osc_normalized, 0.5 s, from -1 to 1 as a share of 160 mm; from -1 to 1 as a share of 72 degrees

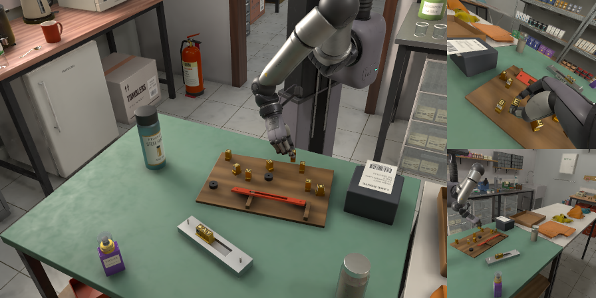R 169 -416 72, 37 30 -88, 62 -79 0, 5, tips 12 26 105, 14 50 106, 6 37 56, -8 34 51. Base. Camera 752 -1101 749, -64 49 -59, 63 77 -5

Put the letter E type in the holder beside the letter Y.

[0.157, -0.769, 0.149, -0.003, -0.001, -0.154, 1.00, 0.000, 0.000, 0.000, 0.000, 0.000, 0.000, 0.000, 0.000, 0.000, 0.000, 0.006, -0.004, 0.000, 0.000, 0.000]
